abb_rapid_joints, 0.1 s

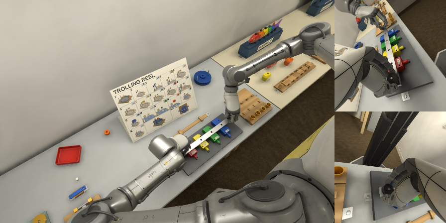R joints 59 56 -86 111 107 -63 -91, 436 -196 72, 0 -1 -100, -83 56 0, 24, tips 15 29 134, 26 70 135, 7 70 135, -11 46 61. L joints 44 61 -85 126 47 -33 3, 435 138 72, 0 1 -100, -18 98 0, 24, tips 15 -28 134, 25 -68 135, 7 -67 135, -11 -44 62. Torso joints 865. Base. Camera 156 422 952, 47 -35 -81, -60 -80 -1
T_ROB_R: MoveAbsJ [59.3,55.7,-86.0,110.9,107.5,-63.3,-90.9], vmax, fine, tool0;
T_ROB_R: g_MoveTo 24.3;
T_ROB_R: Set_thumb [15.1,29.4,133.7];
T_ROB_R: Set_index [25.7,70.3,134.6];
T_ROB_R: Set_middle [7.3,69.6,134.7];
T_ROB_R: Set_ring [-10.6,45.6,60.6];
T_ROB_L: MoveAbsJ [43.6,61.3,-85.3,126.2,46.9,-33.2,2.9], vmax, fine, tool0;
T_ROB_L: g_MoveTo 23.8;
T_ROB_L: Set_thumb [14.8,-27.6,133.7];
T_ROB_L: Set_index [25.2,-68.1,134.8];
T_ROB_L: Set_middle [6.5,-67.1,134.5];
T_ROB_L: Set_ring [-10.6,-44.2,62.3];
Set_torso [865.2];
Set_base [0.0,0.0,0.0];

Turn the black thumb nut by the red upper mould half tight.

T_ROB_R: MoveAbsJ [55.5,60.7,-84.4,115.2,104.1,-51.2,-75.1], vmax, fine, tool0;
T_ROB_R: g_MoveTo 9.3;
T_ROB_R: Set_thumb [16.1,50.4,127.7];
T_ROB_R: Set_index [23.9,61.5,131.9];
T_ROB_R: Set_middle [6.3,60.5,130.9];
T_ROB_R: Set_ring [-10.6,46.6,60.4];
T_ROB_L: MoveAbsJ [61.2,59.9,-99.2,122.7,77.6,-26.5,-30.4], vmax, fine, tool0;
T_ROB_L: g_MoveTo 8.8;
T_ROB_L: Set_thumb [14.8,-47.6,128.7];
T_ROB_L: Set_index [23.7,-58.5,132.4];
T_ROB_L: Set_middle [6.4,-58.2,130.8];
T_ROB_L: Set_ring [-10.6,-44.4,61.2];
Set_base [-0.1,0.0,0.0];
